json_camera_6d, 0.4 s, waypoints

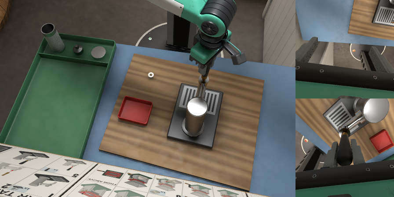R 168 -92 828, 7 45 89, -69 66 -28, 26. L 424 -139 672, 6 44 90, -95 -25 19, 110. Camera 1785, -6 -44 -89
{"right": {"position": [0.168, -0.092, 0.828], "rotation": [0.718, 0.599, -0.355, -0.693, 0.665, -0.280], "gripper": 0.026}, "left": {"position": [0.424, -0.139, 0.672], "rotation": [-0.302, 0.864, -0.403, -0.951, -0.246, 0.186], "gripper": 0.110}}

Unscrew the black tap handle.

{"right": {"position": [0.167, -0.092, 0.827], "rotation": [0.718, 0.599, -0.354, -0.693, 0.665, -0.280], "gripper": 0.040}, "left": {"position": [0.424, -0.139, 0.672], "rotation": [-0.302, 0.863, -0.404, -0.951, -0.245, 0.187], "gripper": 0.110}}
